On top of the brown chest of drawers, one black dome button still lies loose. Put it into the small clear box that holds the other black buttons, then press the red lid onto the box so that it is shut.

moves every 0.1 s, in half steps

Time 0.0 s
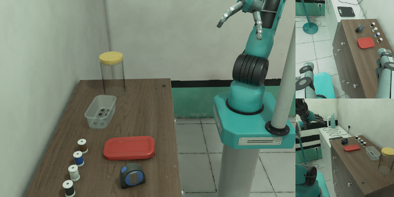C532 R570579470461571441408469524106t500436622i519562623m500562623r481562623

hold
Ri500502499r500502499
Ri500509496r500509496
Ri500512494r500512494
Ri500519488r500519488
Ri500515490r500515490
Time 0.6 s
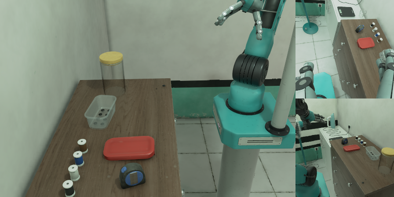C532 R570579470461570441408469524106t500436622i519575617m500562623r481575617

Ri500511492r500511492
Ri500506495r500506495
hold
hold
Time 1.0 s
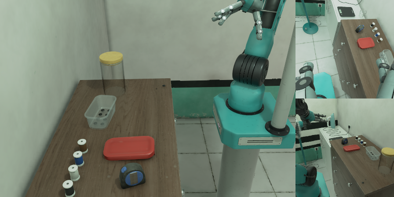C532 R570579470461570441408469524106t500436622i519585609m500562623r481585609

R492506497503496503500t500504500m500496500
R480514489512492508500t500507500m500493500
R471520484517490510500t500510500m500491500
R468522487518490512500t500511499m500490499
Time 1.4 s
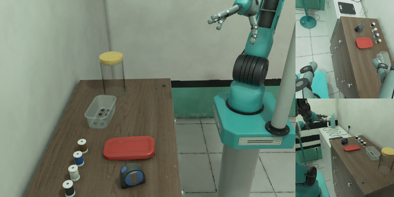C532 R565582468460573445409462516095t500444622i519585609m500554624r481585609

R467522490517488510500t500509499m500490499
R461524491517488510500t500508499m500489498
R449532494523486512500t500506500m500489494
R434544498530484513500t500506499m500489491
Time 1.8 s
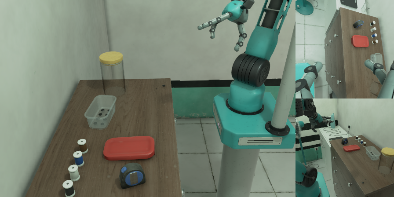C532 R556589466459578453411454500071t500453622i519585609m500539620r481585609

R424552505533484512500t500506497m500490488
R417554514533484512500t500508493m500490491
R416558528534484509500t500509491m500490495
R416560537534484507500t500510489m500490499
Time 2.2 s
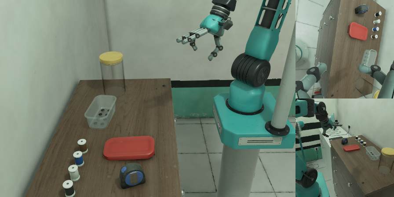C532 R539601471459585468416451477049t500463615i519585609m500526609r481585609

R418560546532484504500t500510491m500495500
R422562556531486502500t500508495m500495500
R429560563528486499500t500506498
R437562571527486497500t500505500
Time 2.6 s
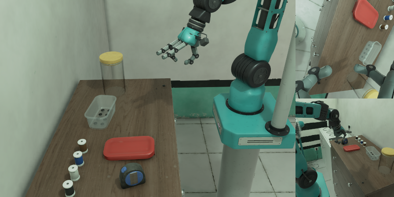C532 R523614483462591482420458458033t500473607i519585609m500521609r481585609

R442562577524488496500t500506500
R448562581524488494500m500497499
R457558586521488493500t500507499i500499501m500493497r500499501
R465560589520488491500t500502500i500501499m500501500r500501499
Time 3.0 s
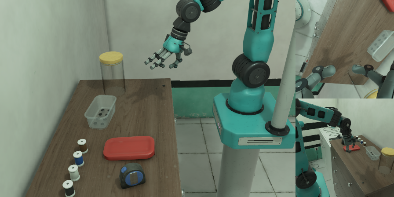C532 R513627501467594494423470444023t500478607i519585610m500516608r481585610

R472560593518490490500m500499500
R480558594515490489500t500500501m500503501
R486558598512490488500
R495560598512490486500
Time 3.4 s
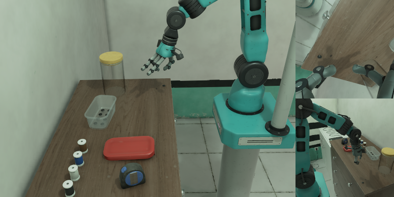C532 R509640522476597501425482436025t500479608i519585610m500519609r481585610

R503558597510490487500t500500499
R509554592508490488500
R512546578507492491500
R510534554504494494500
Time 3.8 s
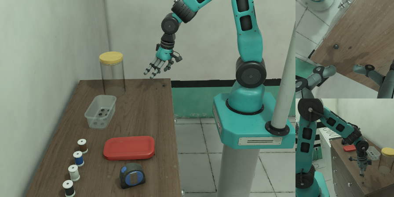C532 R511650539484599504429491430026t500479608i519585610m500519609r481585610

R506516528
R502504510501500497500
R500500500
hold
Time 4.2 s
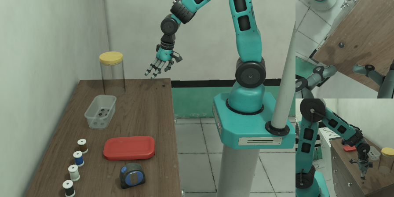C532 R512652542485599504429492430026t500479608i519585610m500519609r481585610

hold
R500502500
R501518497498500494500
R503536497496500486500
R504550494495500478500
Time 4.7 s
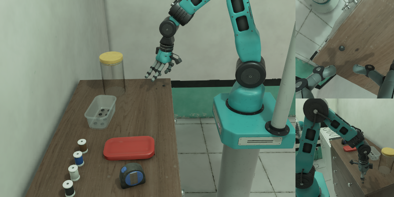C532 R512656541490599503429495430026t500479608i519585610m500519609r481585610

R504554494493500479500
R503552497496500486500
R504540498
R501522497
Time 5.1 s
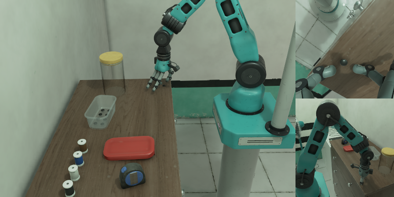C532 R513666540500600500429500430026t500479608i519585610m500519609r481585610

R500508500
hold
hold
R498506501
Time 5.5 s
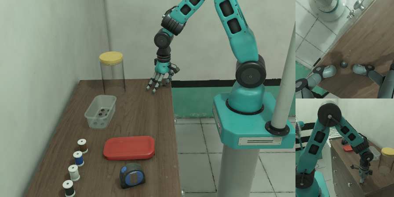C532 R513667540500600500429500430026t500479608i519585610m500519609r481585610

R497512499
R497512499
R500508500
R500508500
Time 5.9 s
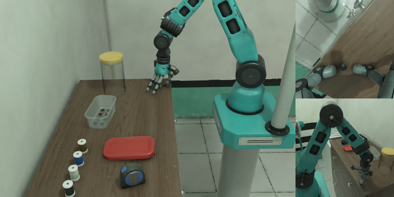C532 R513669540500600500429500430026t500479608i519585610m500519609r481585610

R500506500
hold
hold
R501502502
R502504504i500502498
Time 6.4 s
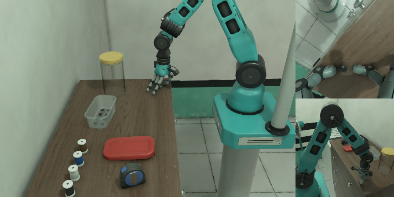C532 R513670540500600500429500430026t500479607i519585609m500519609r481585609

Rt500500501i500501499
Rt500500501i500501499
Ri500501498m500501501
hold
Rt500501501m500499501
Rt500504501i500501499m500496501
hold
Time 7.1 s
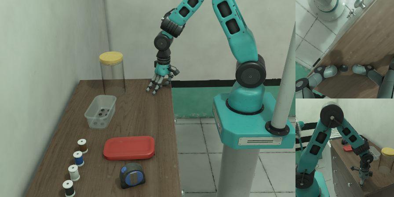C532 R513670541500600500429500430022t500481607i519584610m500518609r481585609

Rt500504500m500495500
Rt500503500m500495500
Rt500503500m500495500
Rm500495500
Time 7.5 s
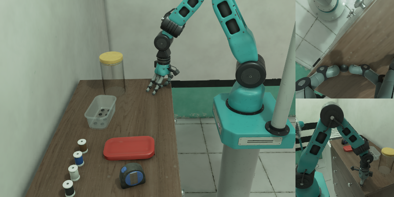C532 R513670541500600500429500430013t500484607i519585610m500512609r481585609

Rt500503500m500495500
Rt500499500m500499500
Ri500500499m500499499r500499500
Ri500499501r500499501
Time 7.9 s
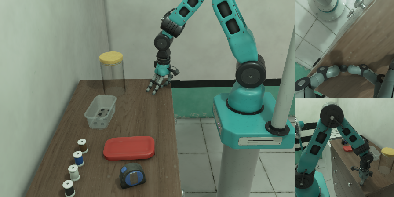C532 R513670541500600500429500430012t500484607i519584610m500511609r481584610

Rt500501500m500498500r500498501
R503502501t500502500i500499501r500499501
hold
Ri500498502m500498499r500496503
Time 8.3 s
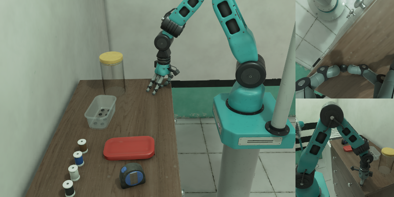C532 R513670541500600500429500430011t500485607i519584610m500511609r481584610

R500500500500500500500r500498502
R500494500
R502490499r500498502
R500486500m500498500r500499501
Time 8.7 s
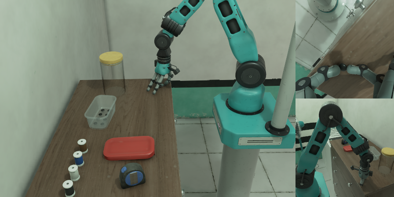C532 R513668540500600500429500430010t500485607i519583612m500510608r481582612

R496480500
R491464500t500502500
R487446495m500498499
R475430482
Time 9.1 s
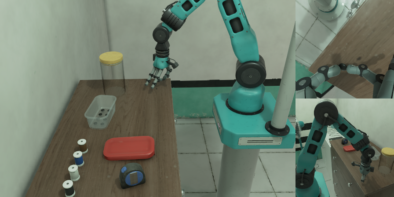C532 R511659540500600500429500430009t500486608i519583612m500509609r481582612

R461424469497496499500t500502499
R450434456491486504500m500498499
R445450448485478506500
R439460439483476507500
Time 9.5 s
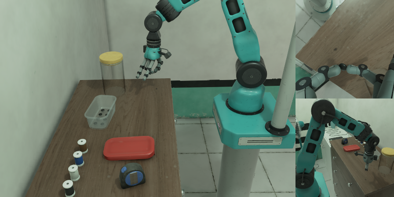C532 R500646530497600493437493423009t500486608i519583612m500509609r481582612

R436466434483478507500
R432470429484478509500
R432474429487478510500
R429478426485478511500
